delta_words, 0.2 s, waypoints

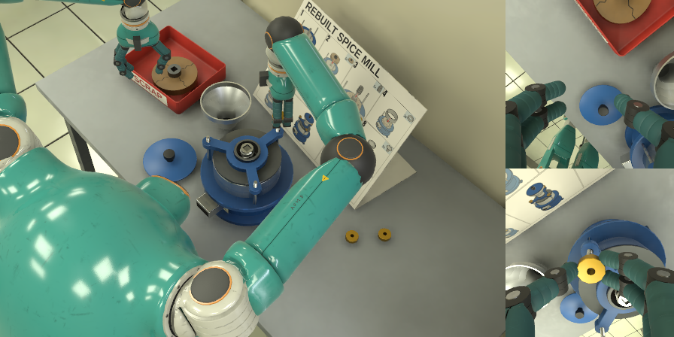R 70 1174 961, 0 100 0, 10 0 -99, 20, tips 0 -20 145, 12 17 147, -12 19 146. L -236 1179 1095, 0 100 1, 100 0 7, 49, tips 0 34 145, 12 -32 147, -12 -32 146. Base. Camera 1382, 1 82 57, 100 -1 0

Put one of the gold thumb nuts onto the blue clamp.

R left 1 down 16 away 1 ccw 2 close 15t500513496i500490497m500490497 L right 0 open 1t500500500i500500499m500500500 B500500500
